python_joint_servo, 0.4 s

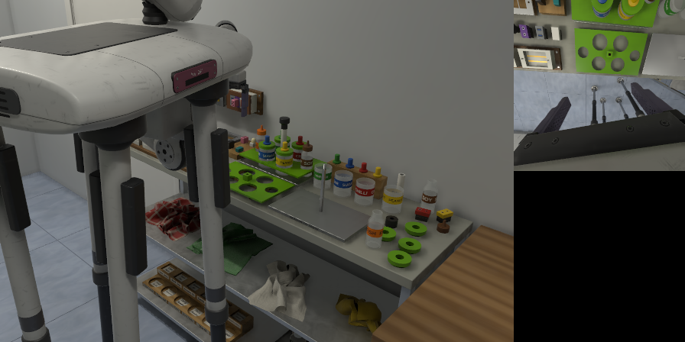R joints -79 110 58 128 55 101 122, 543 41 261, 0 0 -100, 0 -100 0, 110. Torso joints 599. Base. Camera -693 -655 709, 82 39 -42, 44 -90 2
arm.servo_j([-1.383, 1.913, 1.015, 2.231, 0.952, 1.759, 2.134])
arm.gripper.move(0.110)
torso.move(0.599)
base.move(0.000, 0.000, 0.000)

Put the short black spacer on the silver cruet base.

arm.servo_j([-1.385, 1.911, 1.015, 2.231, 0.953, 1.759, 2.136])
base.move(0.016, -0.036, -0.001)
